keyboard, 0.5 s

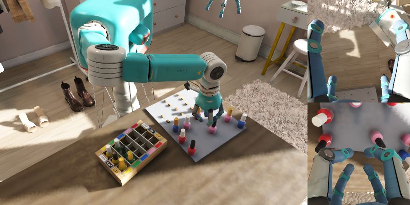R 181 566 518, 11 99 -2, 99 -11 0, 29, tips 0 -21 123, 21 0 123, 0 21 123, -20 0 123. L 322 390 1054, 0 100 0, -33 0 -94, 126, tips 0 73 123, 73 0 123, 0 -73 123, -73 0 123. Base. Camera 692, -1 68 73, 100 1 0

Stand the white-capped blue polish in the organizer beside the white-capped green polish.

R> d125 f6 w50 k1 l3
